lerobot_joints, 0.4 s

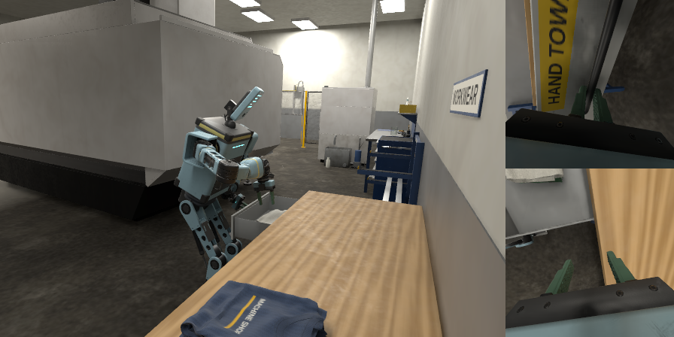R joints 101 43 -92 128 66 -87 -4, 403 -153 899, 19 0 -98, 98 0 19, 62. L joints -4 52 -77 112 -83 -78 28, 125 254 688, 88 2 -47, -47 1 -88, 14. Torso joints 440. Base. Camera 988 -1770 1449, -38 90 -20, 92 39 2
{"right_j1.pos": 101.3, "right_j2.pos": 42.9, "right_j3.pos": -91.9, "right_j4.pos": 128.4, "right_j5.pos": 66.2, "right_j6.pos": -87.0, "right_j7.pos": -3.6, "right_grip.pos": 57, "left_j1.pos": -4.0, "left_j2.pos": 52.1, "left_j3.pos": -76.5, "left_j4.pos": 112.3, "left_j5.pos": -83.4, "left_j6.pos": -78.0, "left_j7.pos": 28.3, "left_grip.pos": 13, "t1.pos": 440.5, "forward.pos": 0.0, "left.pos": 0.0, "turn_left.pos": 0.0}

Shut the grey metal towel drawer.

{"right_j1.pos": 101.3, "right_j2.pos": 42.8, "right_j3.pos": -91.9, "right_j4.pos": 128.3, "right_j5.pos": 66.3, "right_j6.pos": -87.0, "right_j7.pos": -3.6, "right_grip.pos": 57, "left_j1.pos": -3.5, "left_j2.pos": 52.3, "left_j3.pos": -76.2, "left_j4.pos": 112.5, "left_j5.pos": -82.4, "left_j6.pos": -77.1, "left_j7.pos": 28.2, "left_grip.pos": 6, "t1.pos": 440.3, "forward.pos": 0.0, "left.pos": 0.2, "turn_left.pos": 0.0}
